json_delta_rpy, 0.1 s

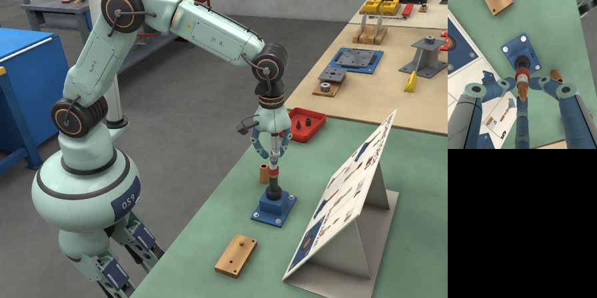R 529 50 187, 0 0 -100, -45 89 0, 23, tips 0 -20 146, 16 9 146, -17 10 146. Base. Camera 802 -795 803, -36 75 -55, 92 38 -9

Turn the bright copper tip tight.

{"arm": {"rotation": {"roll": 0.0, "pitch": 0.0, "yaw": 12.1}}}
